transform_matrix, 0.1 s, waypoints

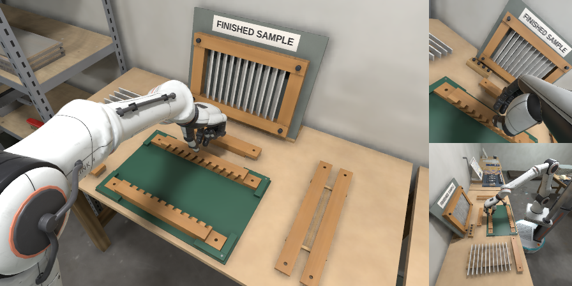R 553 392 87, 1 0 -100, 91 42 1, 11, tips 21 50 176, 34 81 178, 9 82 178, -14 57 93, -30 56 85. Base. Camera 230 -158 736, 40 58 -71, 82 -57 0
matrix: -0.422 0.907 0.008 0.553 0.907 0.422 0.001 0.392 -0.002 0.008 -1.000 0.087; gripper: 0.011; thumb: 0.021 0.050 0.176; index: 0.034 0.081 0.178; middle: 0.009 0.082 0.178; ring: -0.014 0.057 0.093; little: -0.030 0.056 0.085
base: 0.000 0.000 0.000

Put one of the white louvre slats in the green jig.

matrix: -0.421 0.907 0.007 0.553 0.907 0.421 -0.002 0.392 -0.005 0.006 -1.000 0.086; gripper: 0.005; thumb: 0.022 0.056 0.175; index: 0.033 0.078 0.177; middle: 0.009 0.079 0.177; ring: -0.014 0.057 0.092; little: -0.030 0.056 0.083
